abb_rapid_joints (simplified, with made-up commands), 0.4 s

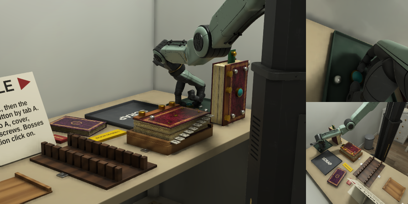R joints -14 45 37 -37 -84 94, 760 39 5, 0 0 -100, 24 -97 0, 14, tips 23 32 128, 23 79 131, 8 52 81, -13 49 72. Torso joints 659. Base. Camera -1107 548 535, 95 -18 -26, -19 -98 1
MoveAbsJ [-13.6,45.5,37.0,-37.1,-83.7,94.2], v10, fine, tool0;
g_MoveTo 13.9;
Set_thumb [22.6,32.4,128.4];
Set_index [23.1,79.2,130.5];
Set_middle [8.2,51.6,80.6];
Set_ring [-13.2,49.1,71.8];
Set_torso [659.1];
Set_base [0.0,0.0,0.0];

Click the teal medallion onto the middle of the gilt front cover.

MoveAbsJ [-13.6,45.2,38.5,-37.1,-84.6,93.6], v20, fine, tool0;
g_MoveTo 0.0;
Set_thumb [23.2,38.1,126.3];
Set_index [24.2,71.1,128.0];
Set_middle [8.2,52.0,77.7];
Set_ring [-13.2,50.3,68.3];
